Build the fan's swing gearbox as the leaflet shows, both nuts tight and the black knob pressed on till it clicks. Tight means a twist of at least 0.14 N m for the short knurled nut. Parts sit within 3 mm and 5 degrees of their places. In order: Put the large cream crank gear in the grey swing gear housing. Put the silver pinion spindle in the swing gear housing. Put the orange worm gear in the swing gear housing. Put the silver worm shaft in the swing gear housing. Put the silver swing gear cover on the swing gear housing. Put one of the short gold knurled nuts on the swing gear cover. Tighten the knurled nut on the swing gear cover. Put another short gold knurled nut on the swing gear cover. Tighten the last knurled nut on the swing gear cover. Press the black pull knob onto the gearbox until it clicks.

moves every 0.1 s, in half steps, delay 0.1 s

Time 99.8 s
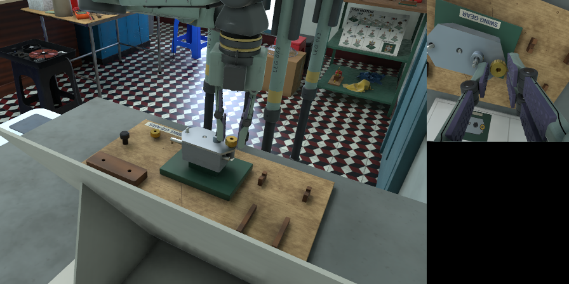C533 R512579378500600500600500492024e445534437

R500500500500406500476
R500500500499452502500
hold
R500500500500500500500
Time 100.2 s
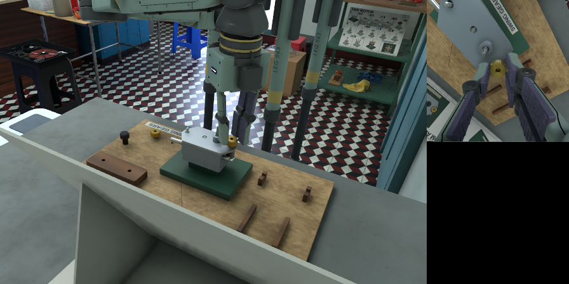C533 R512579378500600500590500544021e445538436

hold
hold
R500500500500526500500e503462510
R500500500500572500500e502444517
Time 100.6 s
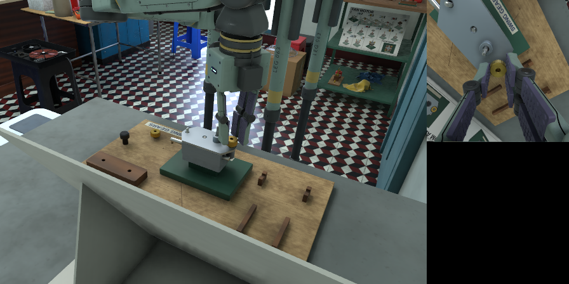C533 R512579378500600500591500542020e445538436

R500500500500606500500
R500500500500618500500
R500500500500618500500e503480505
R500500500500620500500
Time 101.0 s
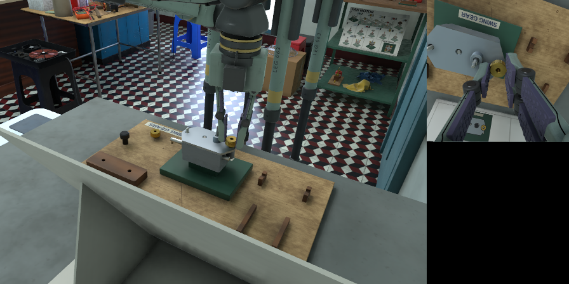C533 R512579378500600500595500469020e446529439

R500500500500620500500
R500500500500616500500
R500500500500618500500e505484504
R500500500500618500500e499510494
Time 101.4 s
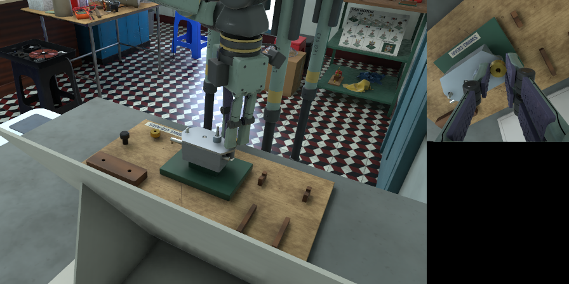C533 R512579378500600500538500408020e447524441

R500500500502620501500e500506497
R500500500500618500500e503496500
R500500500500620500500e501500498
R500500500500620500500e502496501
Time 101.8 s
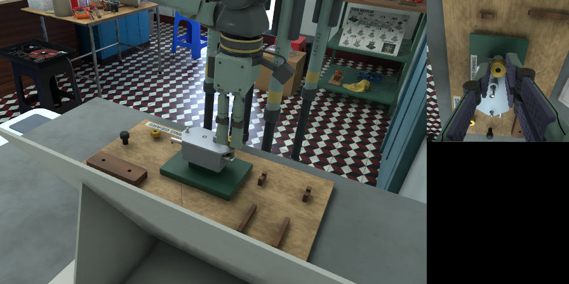C533 R512579378500600500463500407020e447524441

R500500500500590500500e500500500
R500500500500546500500
hold
hold
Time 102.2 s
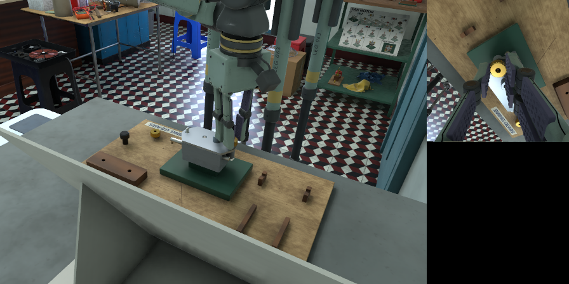C533 R512579378500600500415500448020e447524441

hold
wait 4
R500500500500500500510
R500500500500500500504
hold
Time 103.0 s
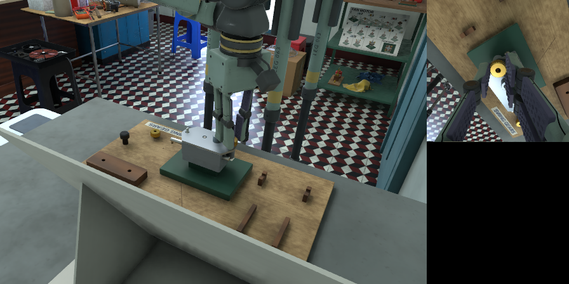C533 R512579378500600500415500448021e447524441

hold
R500500500500476500500
R500500500500432500500
R500502500500400500500
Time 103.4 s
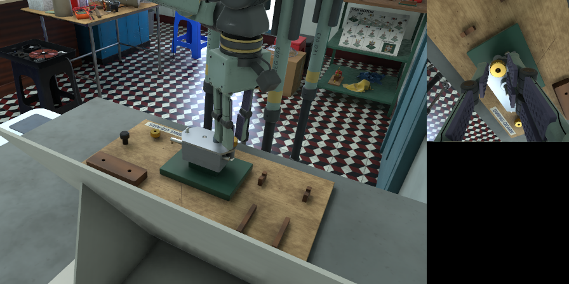C533 R512579378500600500418500442024e447524440

R500502500500390500500
R499500502500388500500
R499500502500388500500
R500500500500388500500
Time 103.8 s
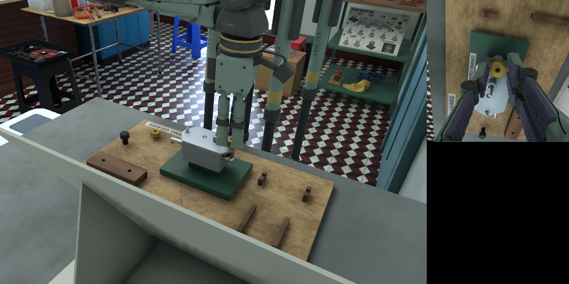C533 R512579378500600500481500402024e446530439

R500500500502386501500
R501500498500388500500e501500498
R500500500500388500500
R498500499500386500500
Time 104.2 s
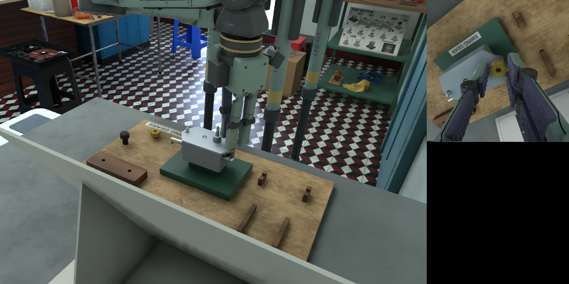C533 R512579378500600500559500419024e445534437

R500500500500388500500e502494501
R500500500500390500500e502484504
R500498500500388500500
R501500498500390500500
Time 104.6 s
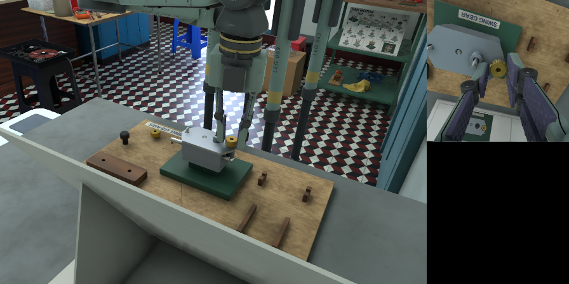C533 R512579378500600500599500489024e446533438

R500502497500390500500
R500500500500412500500
R499500502500456500500
R500500500
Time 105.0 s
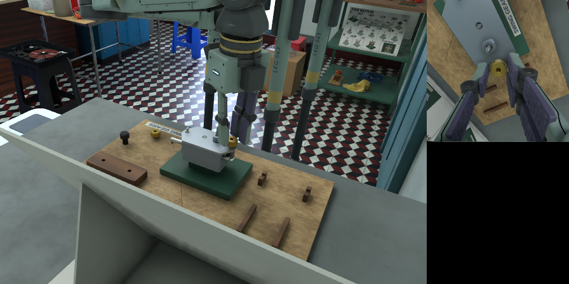C533 R512579378500600500580500560024e446538436

hold
R500500500500500500476
hold
hold
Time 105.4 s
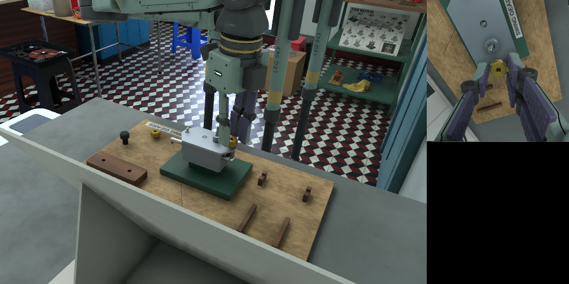C533 R512579378500600500577500564022e446538436

hold
hold
hold
R500500500500524500500
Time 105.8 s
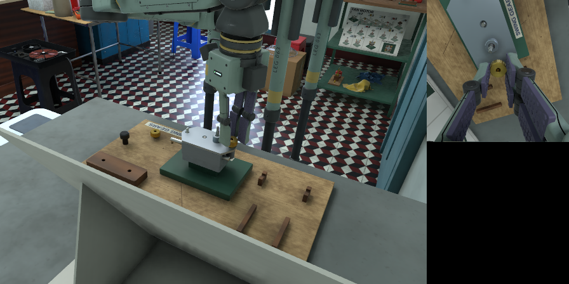C533 R512579378500600500577500564020e446538436

R500500500500566500500
R500500500500594500500
R500500500500604500500
R500500500500608500500
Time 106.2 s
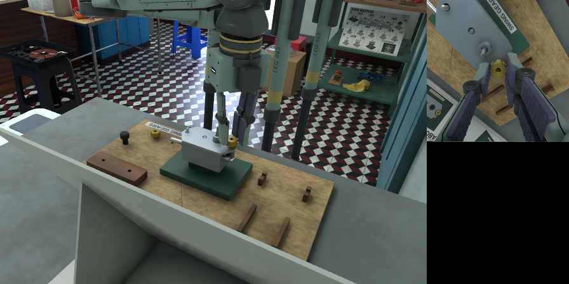C533 R512579378500600500596500529020e445536437

R500500500500604500500
R500500500499606502500
R500500500499608502500
R500500500500594500500
